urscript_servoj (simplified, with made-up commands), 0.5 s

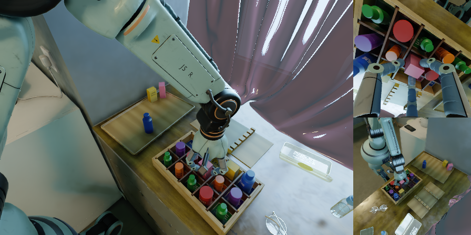R joints 25 21 109 9 39 -113, 398 -195 77, 1 1 -100, 15 99 1, 39, tips 0 -27 147, 24 14 147, -24 13 147. Torso joints 149. Base. Camera 102 -340 573, 55 48 -68, 64 -77 -3
servoj([0.4434, 0.3741, 1.9067, 0.1500, 0.6843, -1.9699])
rq_move(185)
set_thumb([0.000, -0.027, 0.147])
set_index([0.024, 0.014, 0.147])
set_middle([-0.024, 0.013, 0.147])
set_torso([0.149])
set_base([0.000, 0.000, 0.0000])

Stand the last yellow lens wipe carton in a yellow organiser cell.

servoj([0.4023, 0.3070, 1.8862, 0.1258, 0.7654, -1.9213])
set_base([0.000, 0.000, 0.0001])
